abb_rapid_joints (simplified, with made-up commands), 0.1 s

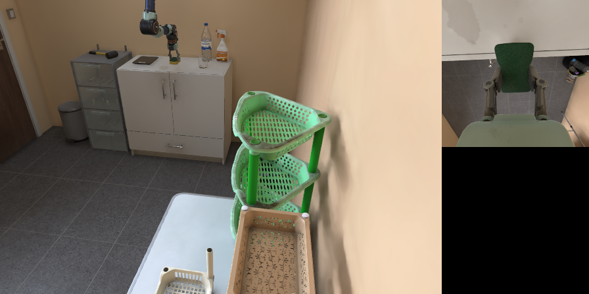R joints 7 -26 110 1 -73 -7, 221 -24 112, 20 0 -98, 0 -100 0, 47. Torso joints 553. Base. Camera -2139 -798 804, 84 15 -52, 17 -99 0
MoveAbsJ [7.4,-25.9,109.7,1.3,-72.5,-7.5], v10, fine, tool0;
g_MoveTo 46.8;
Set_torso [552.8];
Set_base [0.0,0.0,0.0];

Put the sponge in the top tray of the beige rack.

MoveAbsJ [7.5,-26.0,109.8,1.3,-72.5,-7.5], v150, fine, tool0;
g_MoveTo 45.1;
Set_base [-22.2,-3.1,0.0];
